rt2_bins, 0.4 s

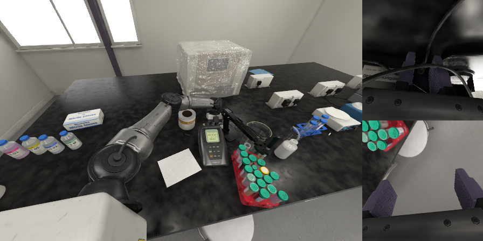R 621 8 336, 0 15 -99, 73 -67 -11, 94. L 495 589 28, -6 -42 -90, 99 -14 0, 25. Camera 175 81 644, 13 70 -70, 98 -18 0

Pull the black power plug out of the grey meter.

0 128 128 128 128 128 128 0 128 128 128 128 128 128 254
